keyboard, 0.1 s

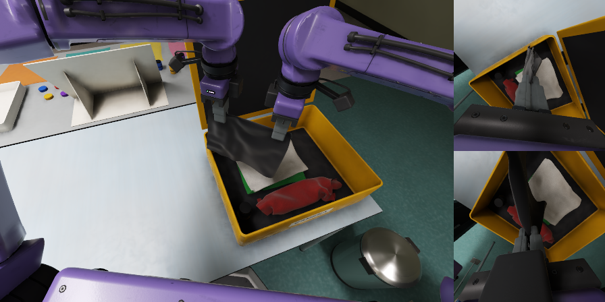R 124 358 311, -1 100 0, 35 0 94, 9. L -14 355 363, 0 100 1, 34 0 94, 5. Base. Head 6 54. Camera 644, 0 81 58, 100 0 0

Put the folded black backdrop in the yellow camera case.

R> d5 w8 q1 x3 L> d4 w3 q1 x5
